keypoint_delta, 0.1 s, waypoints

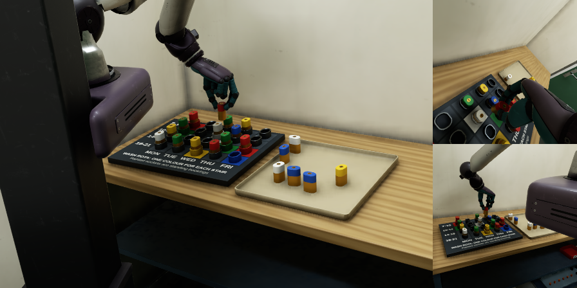R -32 500 1463, 0 100 0, 97 0 -26, 15, tips 15 32 124, 24 62 125, 6 62 125, -10 43 56, -22 42 51. Camera 629, -3 39 92, 100 9 0

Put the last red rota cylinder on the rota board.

R465500530516500500486500500t501514496i499492497m499492497r500500500l501499501
